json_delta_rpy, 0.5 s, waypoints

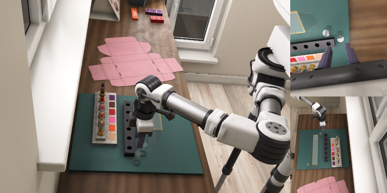R 669 116 926, 1 1 -100, -10 100 1, 36. Base. Camera 803 848 1723, -14 -76 -63, -99 7 13

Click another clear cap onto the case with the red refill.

{"arm": {"position": {"x": -5.5, "y": 7.7, "z": -48.6}, "rotation": {"roll": 0.1, "pitch": 0.2, "yaw": 0.1}}}
